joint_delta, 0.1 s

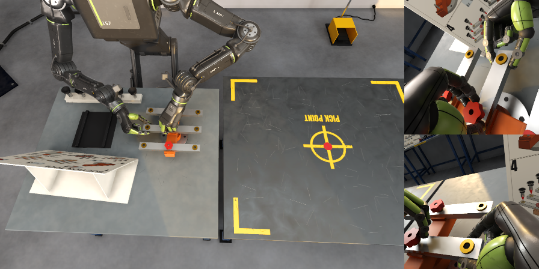R joints 23 20 -57 105 10 -38 91, 431 107 81, 2 84 -54, 100 -2 -1, 14, tips 15 25 124, 15 63 125, 6 45 62, -10 43 56, -22 42 51. L joints 51 66 -68 120 60 -50 17, 426 212 106, 0 1 -100, -78 63 1, 26, tips 16 -28 124, 24 -68 125, 6 -69 125, -10 -40 65, -21 -39 58. Torso joints 413. Base. Camera 897 385 965, -45 -4 -89, -5 100 -3

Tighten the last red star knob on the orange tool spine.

R501500500500501499500486t505536485i506470486m500500500r500500500l501499501 L546497471430723523169484t501482494i499508498m499510496r500500497l501500497 B500500500
